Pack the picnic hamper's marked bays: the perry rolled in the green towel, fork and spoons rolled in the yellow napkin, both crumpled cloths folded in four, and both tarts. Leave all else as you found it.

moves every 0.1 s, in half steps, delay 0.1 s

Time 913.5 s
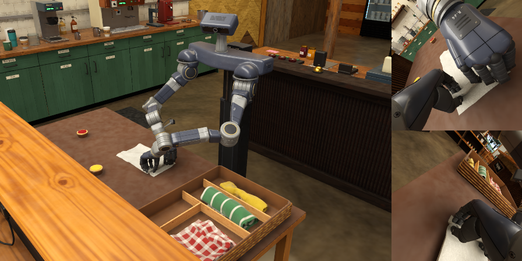C526 R468737641498600497569500428005t515538623i521558625m504558624r488556622l472557609e435699734 L448737620496600499569502428004t516463623i521444624m504443624r487446622l473445609e541682613

Rl500499500 Ll499501500
Ri499487495r500498499 Li500512495m500506498r500501500
R499502504m501494498 L501502502i500513495r500501500l500501500
Rt503521490r500497499 Lt502479491r500502500l500501500
L501502504i498514495m501507498l500502500
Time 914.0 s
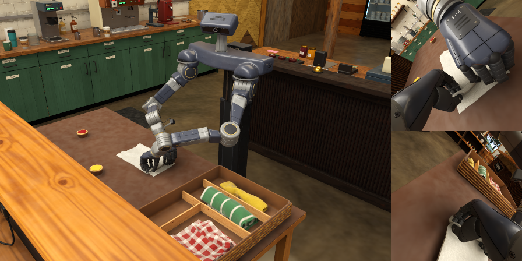C526 R468737642498600497569500428001t516541622i521557624m504557624r487556622l472556609e435699734 L448737621496600499569502428001t516460622i522445624m504445624r487447622l472445609e541682613

Rm500493497l501499500 Li498514495
Lt502478490r500501500
Rt502521490l500499500 L501502502t502477490i500515494m500507497r500502500l500501500
Ll500501500
Ri500487495
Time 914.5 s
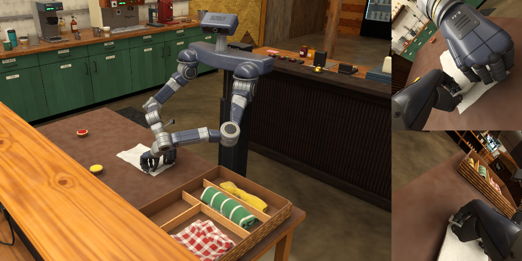C526 R468737642498600497569500428001t516541622i521557624m504557624r487555622l472555609e435699734 L448736621496600499569502428000t516461623i522445625m504446625r487450622l472448609e541682613

Lt502476489m501507497l500501500
hold
Rt502522490i499487495
R501500502
R501494502 L502494501
R501484502r500497500 L501484502
R499466504 L497466505m500508497
